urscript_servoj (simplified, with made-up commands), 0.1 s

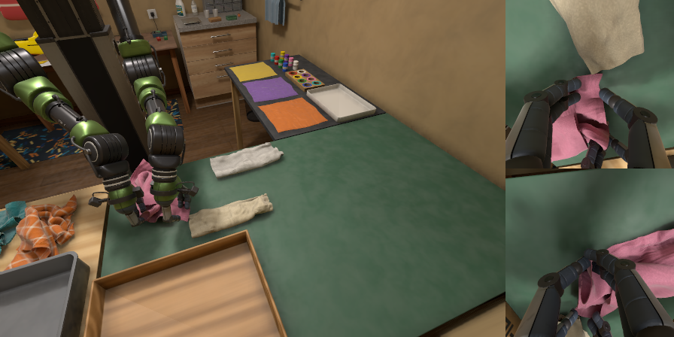R joints -37 39 36 -28 -49 -129, 603 128 24, -8 0 -100, -100 2 8, 0, tips 0 -6 145, 12 0 146, -12 5 148. L joints 6 20 69 24 -62 135, 628 246 34, -8 4 -100, 84 -54 -9, 26, tips 0 22 145, 12 -20 147, -12 -21 147. Torso joints 688. Base. Camera 1090 342 600, -68 21 -70, 33 94 -4
right: servoj([-0.6398, 0.6742, 0.6309, -0.4863, -0.8544, -2.2472])
right: rq_move(255)
right: set_thumb([0.000, -0.006, 0.145])
right: set_index([0.012, 0.000, 0.146])
right: set_middle([-0.012, 0.005, 0.148])
left: servoj([0.1039, 0.3486, 1.1994, 0.4186, -1.0845, 2.3573])
left: rq_move(203)
left: set_thumb([0.000, 0.022, 0.145])
left: set_index([0.012, -0.020, 0.147])
left: set_middle([-0.012, -0.021, 0.147])
set_torso([0.688])
set_base([0.000, 0.000, 0.0000])

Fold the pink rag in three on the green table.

right: set_thumb([0.000, 0.022, 0.128])
right: set_index([0.012, -0.020, 0.134])
right: set_middle([-0.012, -0.021, 0.133])
left: servoj([0.0971, 0.3458, 1.2065, 0.3751, -1.0706, 2.4345])
left: rq_move(193)
left: set_thumb([0.000, 0.024, 0.145])
left: set_index([0.012, -0.024, 0.147])
left: set_middle([-0.012, -0.023, 0.147])
set_base([0.000, 0.000, -0.0002])
